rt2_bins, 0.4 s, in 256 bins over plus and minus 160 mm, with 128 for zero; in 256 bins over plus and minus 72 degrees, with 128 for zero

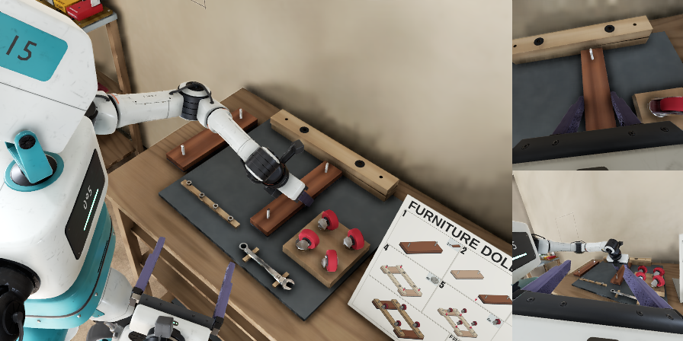R 352 -68 255, 15 99 -7, 94 -16 -29, 128. L 566 294 34, 37 40 -84, 74 -68 0, 62. Base. Camera 485 -612 1076, -2 69 -73, 100 4 1

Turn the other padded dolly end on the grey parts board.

0 128 128 128 128 128 128 0 128 128 129 128 128 128 140 128 128 128
